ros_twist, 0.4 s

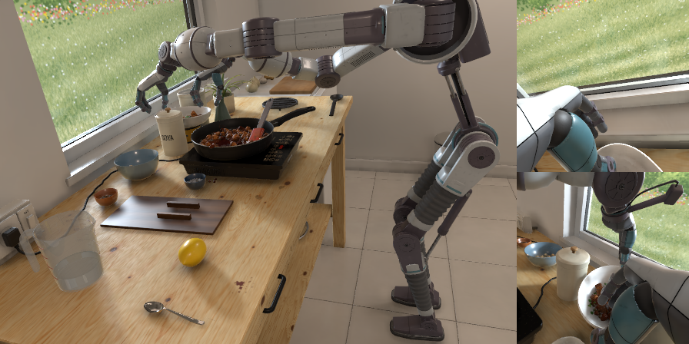R 862 50 1028, -5 35 -94, 92 38 9, 45, tips 21 27 153, 30 89 154, 6 96 154. L 1071 115 1031, 10 -24 -97, -92 -39 0, 43, tips 21 -27 153, 29 -90 154, 6 -90 154. Base. Camera 122 1514 1461, 32 -84 -43, -95 -31 -10

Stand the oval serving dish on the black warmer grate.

right_twist: {linear: {x: -0.056, y: -0.033, z: 0.143}, angular: {x: 0.00, y: 0.00, z: 0.00}}
right_gripper: {position: 0.043}
right_thumb: {thumb_x: 0.000, thumb_y: 0.000, thumb_z: 0.000}
right_index: {index_x: 0.000, index_y: 0.000, index_z: 0.000}
right_middle: {middle_x: 0.000, middle_y: -0.010, middle_z: 0.000}
left_twist: {linear: {x: -0.044, y: 0.025, z: 0.162}, angular: {x: -0.01, y: 0.00, z: 0.00}}
left_gripper: {position: 0.042}
left_thumb: {thumb_x: 0.000, thumb_y: 0.000, thumb_z: 0.000}
left_index: {index_x: 0.000, index_y: 0.000, index_z: 0.000}
left_middle: {middle_x: 0.000, middle_y: 0.000, middle_z: 0.000}
cmd_vel: {linear: {x: 0.000, y: 0.000}, angular: {z: 0.000}}
